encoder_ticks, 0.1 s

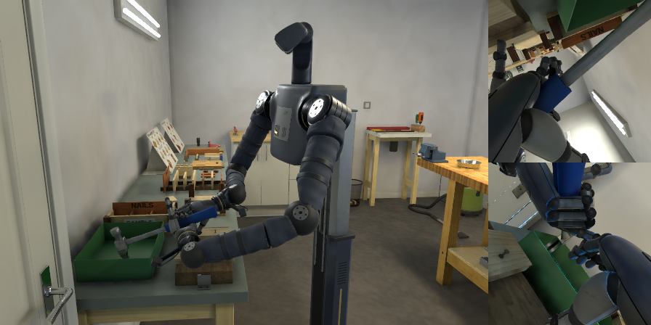R joints 22 18 -74 104 -44 -68 66, 485 19 59, 61 -6 -79, 77 30 56, 88, tips 15 -5 125, 21 98 126, 4 98 126, -12 99 121, -27 98 106. L joints 29 27 -43 62 -31 73 -95, 539 71 168, 20 -66 73, 21 75 63, 72, tips 15 12 123, 15 -105 124, 7 -44 74, -10 -38 70, -21 -35 66. Torso joints 902. Base. Camera 680 1194 568, -32 -92 -22, -94 33 0
2298,2258,1210,3232,1545,1279,2803,88,15,-5,125,21,98,126,4,98,126,-12,99,121,-27,98,106,2376,2358,1561,2757,1691,2884,970,72,15,12,123,15,-105,124,7,-44,74,-10,-38,70,-21,-35,66,902,0,0,2048

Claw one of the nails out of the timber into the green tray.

2297,2259,1210,3233,1543,1278,2803,87,15,-5,124,20,99,126,4,98,126,-12,99,121,-28,99,105,2386,2372,1560,2794,1690,2857,1004,73,15,12,123,16,-106,124,7,-46,68,-10,-43,62,-22,-43,54,902,0,0,2048
